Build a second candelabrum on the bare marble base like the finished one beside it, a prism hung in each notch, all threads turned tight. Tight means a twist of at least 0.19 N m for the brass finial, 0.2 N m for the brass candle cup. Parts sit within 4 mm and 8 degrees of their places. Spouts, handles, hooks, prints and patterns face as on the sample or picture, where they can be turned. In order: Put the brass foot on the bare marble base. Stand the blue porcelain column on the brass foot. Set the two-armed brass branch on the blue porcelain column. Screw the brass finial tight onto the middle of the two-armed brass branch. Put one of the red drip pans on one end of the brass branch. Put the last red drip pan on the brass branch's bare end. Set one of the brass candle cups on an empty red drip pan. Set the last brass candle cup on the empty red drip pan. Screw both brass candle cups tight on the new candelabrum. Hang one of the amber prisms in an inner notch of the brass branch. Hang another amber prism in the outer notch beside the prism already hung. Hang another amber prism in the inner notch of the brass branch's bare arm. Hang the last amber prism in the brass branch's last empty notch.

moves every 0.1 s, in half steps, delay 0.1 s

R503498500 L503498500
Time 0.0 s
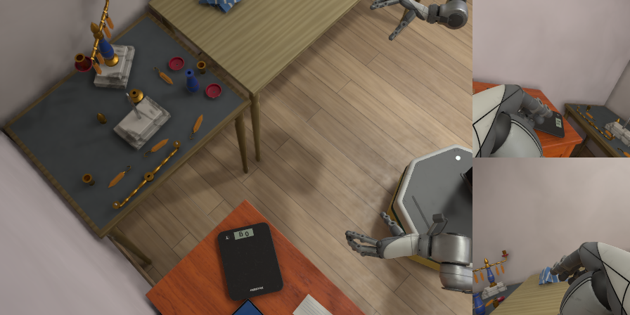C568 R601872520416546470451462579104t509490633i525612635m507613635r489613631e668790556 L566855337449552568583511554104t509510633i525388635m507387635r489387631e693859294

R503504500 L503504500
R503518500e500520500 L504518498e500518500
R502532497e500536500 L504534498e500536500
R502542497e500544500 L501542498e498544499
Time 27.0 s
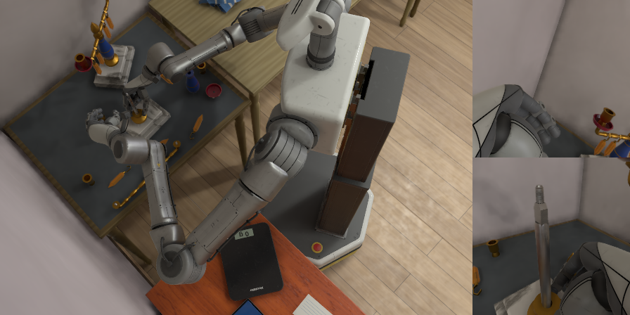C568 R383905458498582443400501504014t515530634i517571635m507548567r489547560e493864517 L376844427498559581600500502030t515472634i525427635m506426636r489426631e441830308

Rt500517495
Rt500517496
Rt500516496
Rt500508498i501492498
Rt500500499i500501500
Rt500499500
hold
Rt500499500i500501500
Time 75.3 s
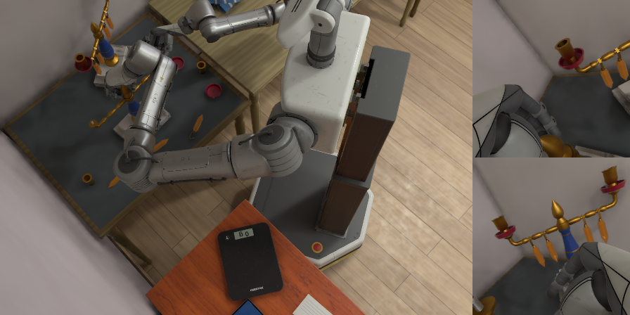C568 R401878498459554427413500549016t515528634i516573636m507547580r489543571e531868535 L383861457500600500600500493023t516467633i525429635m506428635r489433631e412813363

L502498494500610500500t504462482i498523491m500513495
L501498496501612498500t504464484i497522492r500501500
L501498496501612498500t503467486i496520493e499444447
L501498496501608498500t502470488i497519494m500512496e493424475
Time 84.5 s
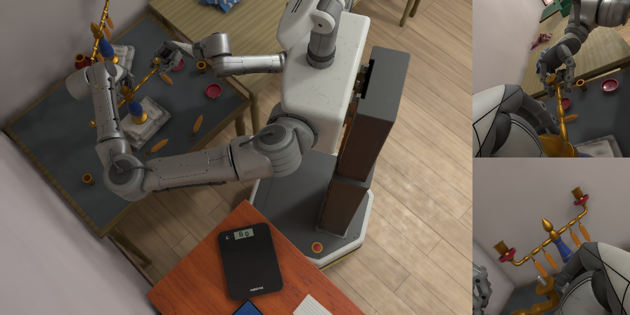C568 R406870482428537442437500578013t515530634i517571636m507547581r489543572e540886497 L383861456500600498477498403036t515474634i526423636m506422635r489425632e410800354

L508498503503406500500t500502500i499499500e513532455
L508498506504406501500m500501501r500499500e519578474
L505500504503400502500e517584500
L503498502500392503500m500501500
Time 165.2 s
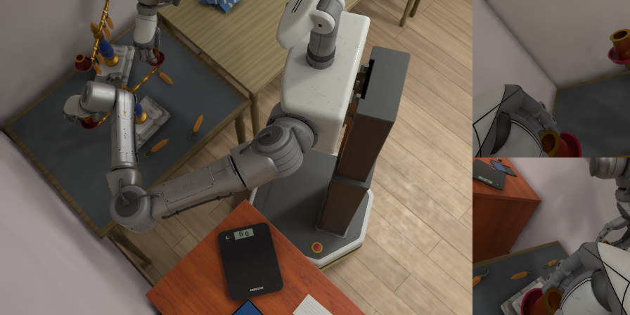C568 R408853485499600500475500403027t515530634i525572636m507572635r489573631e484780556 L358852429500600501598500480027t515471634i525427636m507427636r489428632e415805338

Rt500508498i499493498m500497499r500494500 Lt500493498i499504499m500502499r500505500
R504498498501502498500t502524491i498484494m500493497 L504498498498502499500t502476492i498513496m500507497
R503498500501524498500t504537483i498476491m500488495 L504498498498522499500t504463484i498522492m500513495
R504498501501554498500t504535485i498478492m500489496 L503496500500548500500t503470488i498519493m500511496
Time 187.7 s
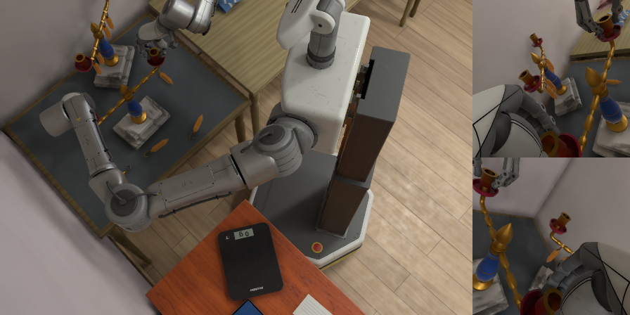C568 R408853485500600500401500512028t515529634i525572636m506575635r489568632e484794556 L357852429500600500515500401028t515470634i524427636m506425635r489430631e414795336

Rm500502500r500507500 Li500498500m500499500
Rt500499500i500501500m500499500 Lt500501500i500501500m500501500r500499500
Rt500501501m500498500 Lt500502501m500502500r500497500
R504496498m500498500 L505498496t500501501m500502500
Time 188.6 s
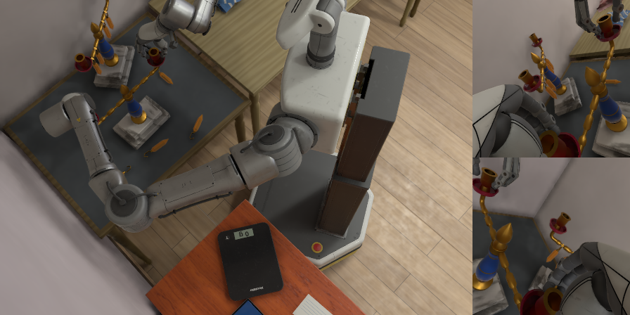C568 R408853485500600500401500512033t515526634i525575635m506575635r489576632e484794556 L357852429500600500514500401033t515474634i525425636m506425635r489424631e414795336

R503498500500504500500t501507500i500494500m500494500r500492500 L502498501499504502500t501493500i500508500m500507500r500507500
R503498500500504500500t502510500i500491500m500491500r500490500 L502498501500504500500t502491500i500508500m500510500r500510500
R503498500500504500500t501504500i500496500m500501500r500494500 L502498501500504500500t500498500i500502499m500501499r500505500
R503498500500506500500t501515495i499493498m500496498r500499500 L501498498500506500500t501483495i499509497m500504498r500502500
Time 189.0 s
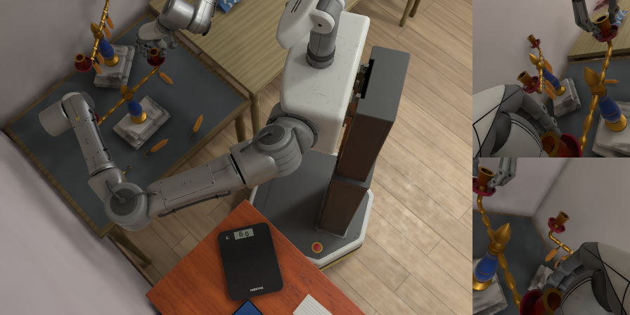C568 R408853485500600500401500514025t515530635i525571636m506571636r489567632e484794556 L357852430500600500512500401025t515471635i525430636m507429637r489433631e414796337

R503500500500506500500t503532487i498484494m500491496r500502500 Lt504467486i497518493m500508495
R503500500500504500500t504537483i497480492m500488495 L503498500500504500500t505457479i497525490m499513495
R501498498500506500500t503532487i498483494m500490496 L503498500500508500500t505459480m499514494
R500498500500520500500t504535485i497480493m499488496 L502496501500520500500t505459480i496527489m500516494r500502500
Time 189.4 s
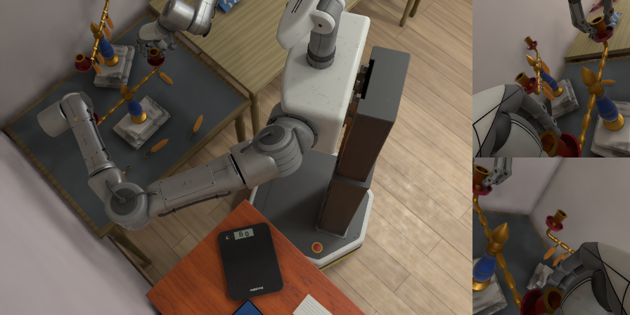C568 R408853485500600500402500518022t516533634i525571635m507572635r489568632e483795555 L357853429500600500508500400022t516467633i526430636m506428635r489433631e414796337

R500498500500534500500t504538481i497478491m499487495e472502477 L502496501500532500500t505460480
R500498500500540500500t505540480i497477491 L502498501500540500500t505460480i497528489
R500498500500538500500t505540480 L500496500500538500500t505459480m500515494
R500498500500524500500t505540480 L502496501499526502500t504459480
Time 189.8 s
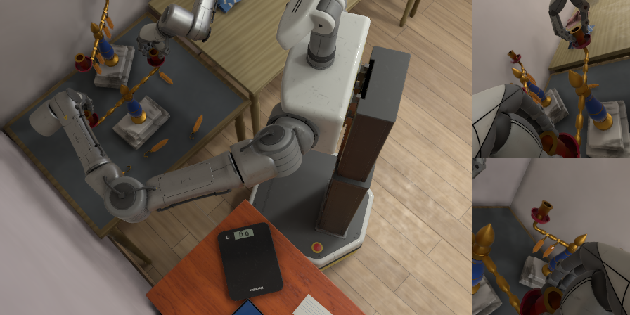C568 R408853485500600499409500543021t516533634i527570635m506571635r489568632e478796551 L357853429500600501483501402023t516467634i522428636m506428635r489435631e412798344

Rt505540480 Lt504460480i499529488
R500496500502504501500t505540480 Lt504459480
Rt505540480 Lt504459480
R499498502t505540480m500487495 Lt503459480
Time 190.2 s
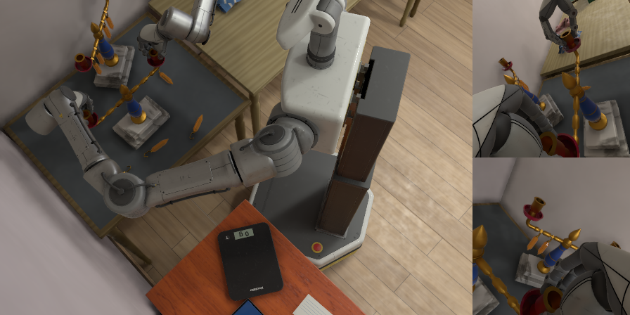C568 R408853485500600500411500545021t516533634i528570635m506571635r489568632e477796550 L357853429500600500478500402023t516467634i518429635m505428635r489435631e412798345

R499498502500504500500t505540480i494477491 Lt503459480i503530488
Rt505540480 Lt503459480
Rt505540480 Lt502459480
Rt505540480 L500496500500500500500t502459480
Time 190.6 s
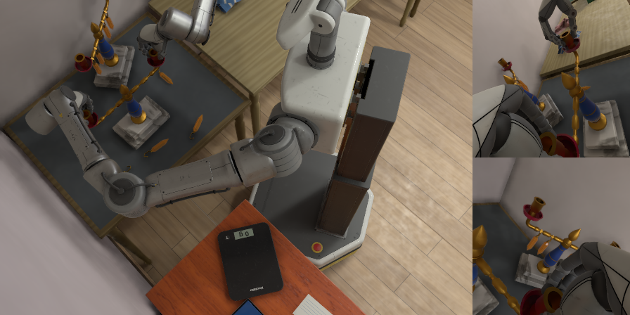C568 R408853485500600500411500546022t516533634i525571635m506570635r489568632e477796550 L357853429500600500478500402023t516467634i518429635m505428635r489435631e412798345

Rt505540480m500488495 Lt502459480
Rt505541479 L500496500t501459480
Rt505541479 Lt501459480
Rt505541480 Lt500460480
R500496503t502522492i498487496m500494498 Lt499478492i503518494m501508497
Rt500500501i500499500m500499500 Lt500499500i500501500m500501500
Rt500499500i500501500m500501500r500501500 Lt500501500i499499500m500499500r500499500
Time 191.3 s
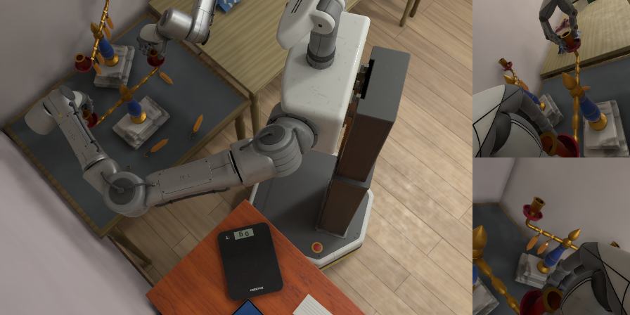C568 R408853485500600500411500546024t515531634i525572635m506570635r489568632e477796550 L357852429500600500478500402024t515469634i520428636m505428635r489435631e412798345

Li499499500
Rt500501499i500501500m500502500r500502500 Li499500500m500499500r500498500
R501500498i500501500m500502500r500502500 Lt500500499i499500500m500499500r500498500
Rt500497499i500505500m500505500r500505500 Lt499504499i499496499m500496499r500494500
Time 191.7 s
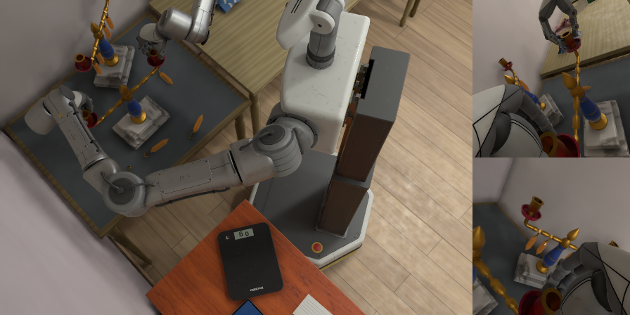C568 R408853485500600500412500547027t515529634i525573635m506572635r489569632e477796550 L357852429500600500478500402028t515470634i518426636m505426636r489434631e412798345

Rt499493499i500506500m500506500r500509500 Lt499508500i501493499m501495500r500490500
Rt499493500m500504500r500507500 Li504495500m501497500r500491500
Rt499497500i500501500m500501500 Lt499503501i503498500m501500500r500494500
Rt500500501i500499500 Li504502500m501501500
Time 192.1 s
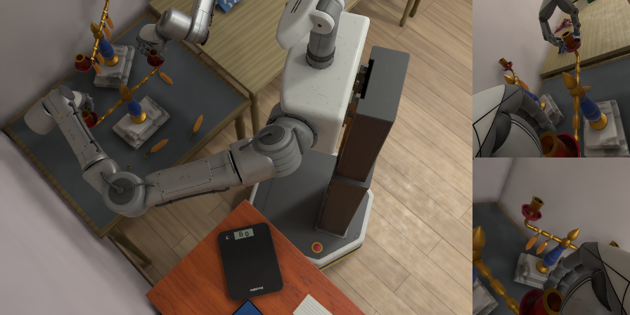C568 R408853485500600500412500547040t514522634i525579635m506578635r489578632e477796550 L357852429500600500478500402040t514477634i521420635m505422635r489423631e412798345

L506500499t500499500i503502500
Rt500501500 Lt500499500i503502500
Rt500501500 L504498501
hold
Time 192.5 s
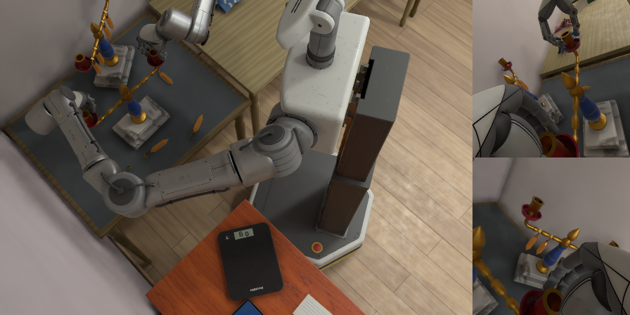C568 R408853485500600500412500547038t514524634i525578635m506577635r489578632e477796550 L357853429500600500478500402038t514476634i525423635m506422635r489422631e412798345

hold
L499498502500496500500e497494510
L496498502500486500500
L499498502500454500500
L503498500499422502500
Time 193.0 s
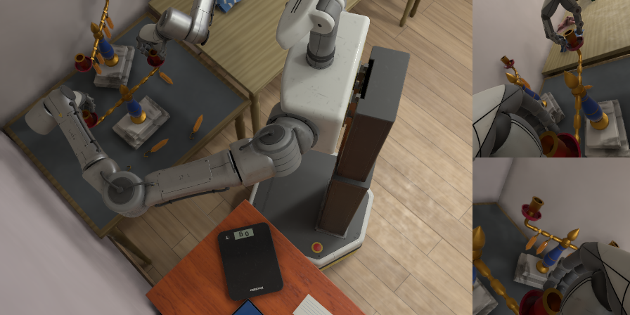C568 R408853485500600500412500547037t514524634i525578635m506577635r489578632e477796550 L356853430500600500483500402038t514476634i525423635m506422635r489422631e412797345

L506496499499410502500
L507496500502408501500
L506498505503408502500
L505500506503406502500
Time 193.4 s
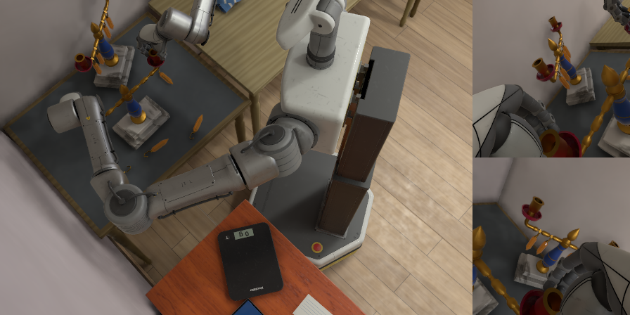C568 R408853484500600500412500547037t514524634i525578635m506577635r489578632e477796550 L356852429501600498543498410038t514476634i525423635m506422635r489422631e415793334

L504500505502404501500
L502498504500408503500
L503496502500440503500
L503496502500476503500
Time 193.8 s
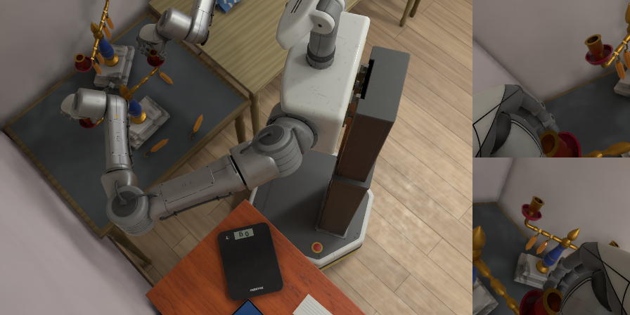C568 R408853485500600500412500547037t514524634i525578635m506577635r489578632e477796550 L356853430501600500591500458038t514476634i525423635m506422635r489422631e415799336

hold
hold
Rt500501500i500499500m500499500r500498500 L503498500498502499500t500498500i500501500m500502500r500501500
R503498500t501505500i500496500m500496500r500494500 Lt501495500i500504500m500505500r500505500
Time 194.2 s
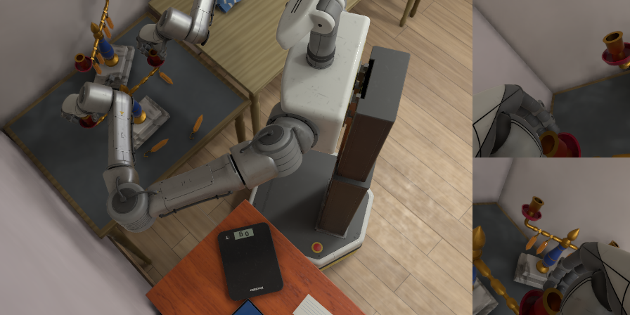C568 R408853485500600500412500547037t514524634i525578635m506577635r489578632e477796550 L357853430500600500595501468038t514476634i525423635m506422635r489422631e414800338

Ri500496500 L503498500500504500500t501492500i500508500m500508500r500508500
Rt501504500i500496500m500496500r500496500 Lt502490500i500510500m500510500r500510500
Rt500503499i499498500m500499500 L503496500500504500500t501493500m500501500r500505500
Rt501516496i499492498m500496499 L503498500500504500500t501485495i499507497m500504497r500503500
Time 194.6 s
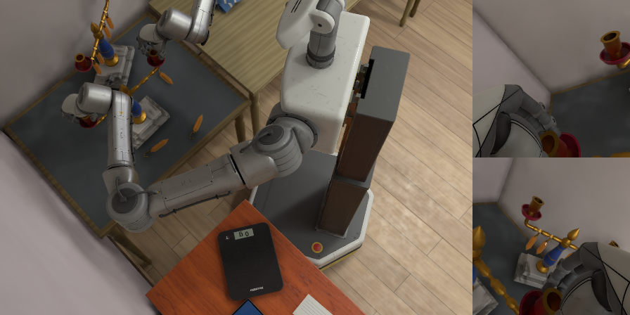C568 R408853485500600500412500547029t515528634i525573635m506573635r489572632e477796550 L356853430500600500594500466026t515470635i525429636m506428636r489430631e414800337

Rt503527491i498485496m500493498r500497500 L503498500500504500500t503468487i498515494m500510495
Rt503529489i498484495m500493497 L503498500500504500500t505457479i497523490m500514494
Rt502527490m500493497r500497500 L502496501500504500500t505460480
Rt502523492i499486496m500494498r500498500 L500496500500506500500t505459480i497526490m500517494r500502500
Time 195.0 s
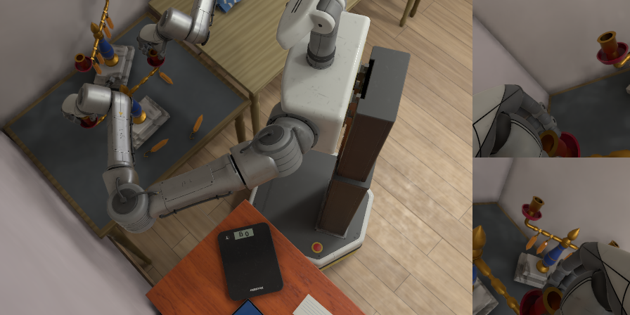C568 R408853485500600500412500547023t516532633i524572635m506571634r489569632e477796550 L357853430500600500593500463022t516467634i525429635m506428635r489433631e414800337

Rt501520494i499488497m500495499 L500496500500520500500t505459480
Rt501517495i499490497m500496499 L501496498500534500500t505459480
Rt500514496i499492498m500497499 L501496498502540501500t505459479i496525490e503484485
R501498498t500511497i499493498m500498499 L501496498502538501500t505459479
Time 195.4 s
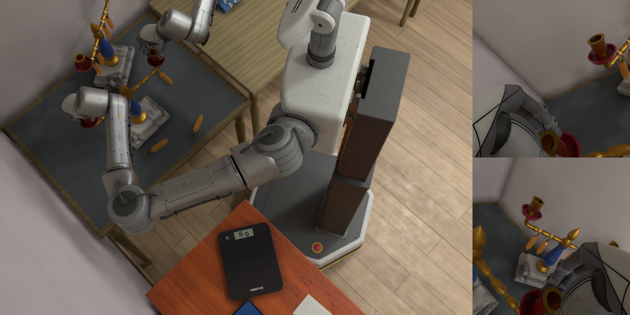C568 R408853485500600500412500547024t516532634i525572635m506571635r489568632e477796550 L357853430500600500587500451022t516467634i527430635m507428636r489435631e415799335

Rt500509498i499494499 L500496500500524500500t505459479
Rt500508498i500495499m500499500 Lt505460480
Rt500508498 L503496500500504500500t505460480
R502498501t500508498 Lt505460480m500518492
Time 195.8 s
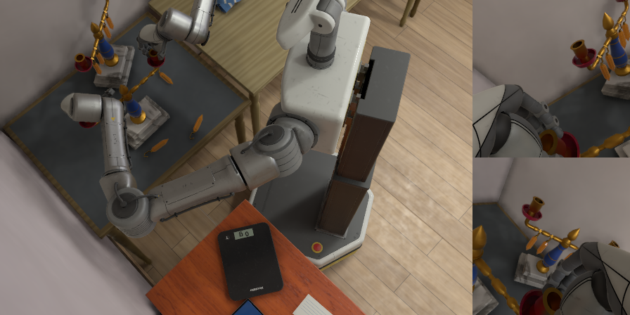C568 R408853484500600500412500547025t515531634i525572635m506571635r489568632e477796550 L356853430500600500578500437020t516466633i528431635m506428636r489435631e415797333

Rt500507498i499496499 Lt503469487i495518493m500514495
Rt500507499 Lt501489497i498506499m500505499
Rt500507499 L503494500t500501500i501500500m501500500
Rt500509498i500495499 L503496500i501500500m501499500r500499500
Rt500509498i500496499 Li500500499r500498500
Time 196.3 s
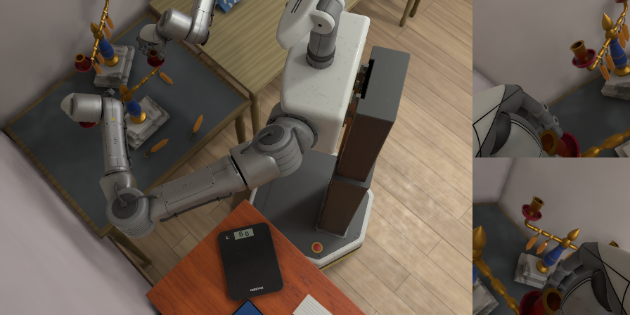C568 R408853484500600500412500547025t515530634i525572635m506571635r489568632e477796550 L356852430500600500577501437023t516468634i529430636m505427637r489435631e415796333

Rt500508498 L504500501t500500499i499500499m500499499r500498500
Rt500506498i499497499 Lt500502499i499498499m500497499r500496500
Rt500506499 Lt499506500i499495500m500495499r500493500
Rt500506499 Li497494501m501496500r500492500
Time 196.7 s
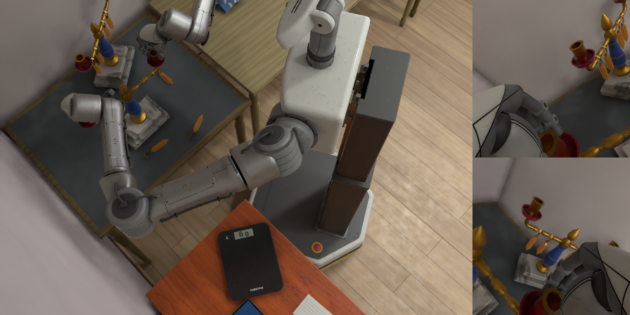C568 R408853484500600500412500547025t515530634i525572635m506571635r489568632e477796550 L357853430500600500577500436028t515470633i528428635m506424636r489431631e415796333

Rt500506499 Lt499505501m501498500r500493500
R502498501t500502499i500499500m500499500 L502496501t499505501i498495500m501497500r500493500
R502496501t500499500i500501500m500501500 Li499497500m500498500
R502498501r500501500 Lm500499500
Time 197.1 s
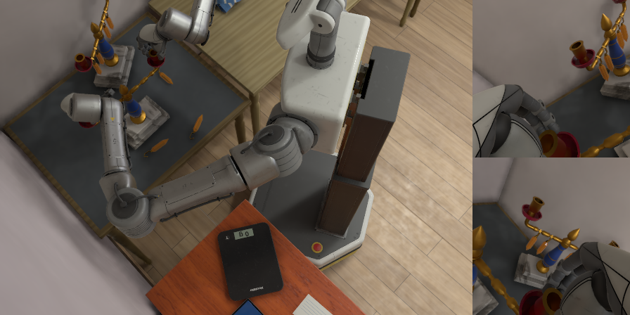C568 R408853484500600500412500547027t515529634i525572635m506571635r489568632e477796550 L356852430500600500577500436042t514477634i525420635m507419636r489420631e415796333

Ri500501500m500502500r500502500 L502500501m500501500
R502500501t500499500i500502500m500502500r500502500
R502498504t500497500i500504500m500503500r500504500 L502496501
R507486517t499493499i500507500m500507500r500508500 L499476502
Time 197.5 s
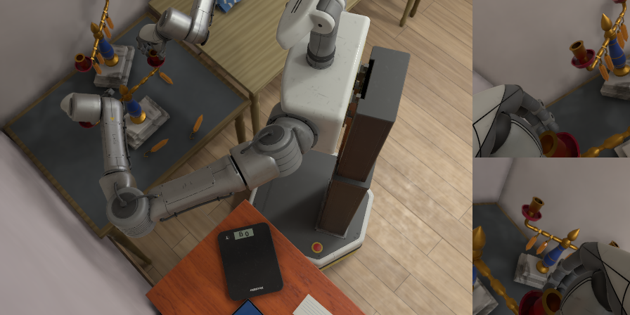C568 R408853485500600500412500547030t515527634i524574635m506573635r489570632e477796550 L356853430500600500577500436042t514478634i525420636m507420635r489420631e415797333

R513474529i500505500r500510500 L498458503
R516472532t499496500 L499452504
R516476529 L501460506
R510486517 L500476503
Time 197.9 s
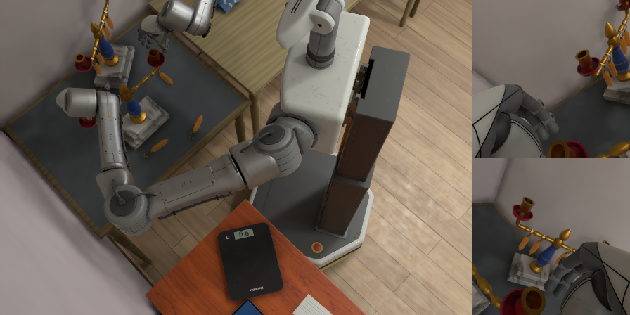C568 R410848490500600500412500547043t514521634i525580635m506580635r489580632e481794554 L355845431500600500577500436042t514478634i525420636m507420635r489420631e415793334

Rt500501500
hold
hold
hold
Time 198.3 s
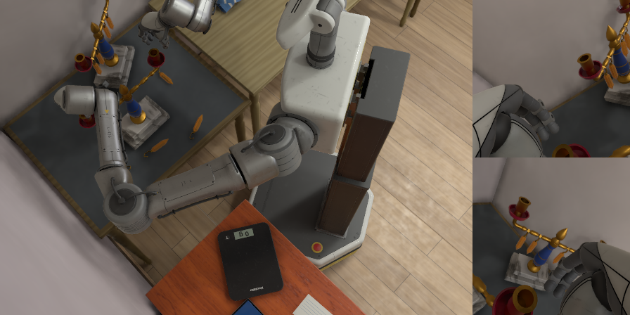C568 R410847492500600500412500547042t514521634i525580635m506580635r489580632e483792555 L355843431500600500577500436042t514478634i525420636m507420635r489420631e415792334

hold
Lt500501500i500499500m500501499
Lt499508501i498491502m499511494r500506498
Lt497519501i495479501m499524478r499521486
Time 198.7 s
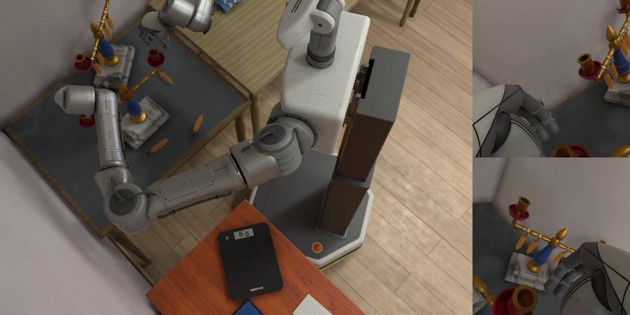C568 R410847492500600500412500547042t514522634i525580635m506580635r489580632e483792555 L355843431500600500577500436043t514479634i525419636m506421635r489420631e415792334

Lt496526499i493474499m500529458r500533465
Lt497523498i494479497m501519455r501528451
Li496489497m501506472r502514462
Lm501501489
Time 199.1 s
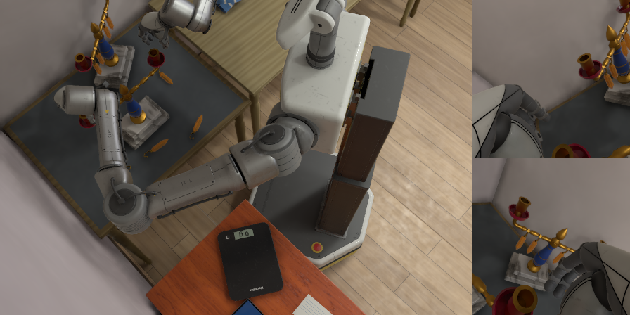C568 R410847492500600500412500547042t514522634i525580635m506580635r489580632e483792555 L355843431500600500577500436070t509507634i518389635m506452586r489456586e415792334

Lm500501497r500501493
Lt500501500r500499495
Rt500499501i500502501m500499500 Lm500500499
Rt499493501i499510502m499491496r500494498 Lr500499498
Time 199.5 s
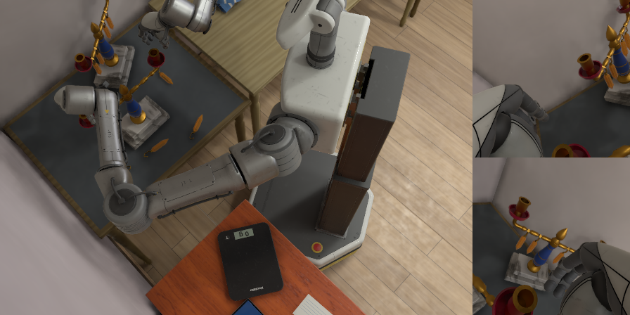C568 R410847492500600500412500547042t514522634i525580635m506580635r489580632e483792555 L355843431500600500577500436073t509510633i516390635m507453581r489457573e415792334

Rt497482502i496521502m499476478r499478485
Rt496474499i495524499m500470458r500466464
Rt496477497i493520496m501480454r501472450
Rm501494472r502488460
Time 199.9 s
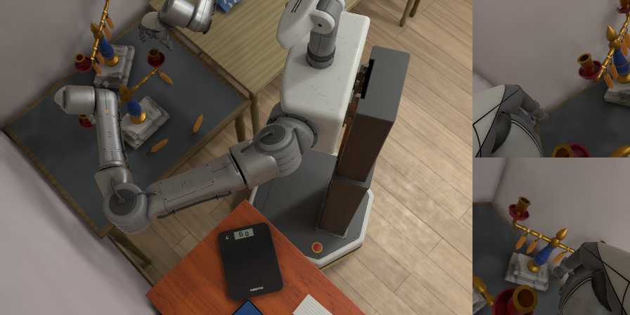C568 R410847492500600500412500547061t510499635i520604637m506550601r488549604e483792555 L355843431500600500577500436073t509510633i516390635m507453580r489457572e415792334

Rm501499489r501498478
Rm500500496r500501492
Rt500499500
Rm500500499
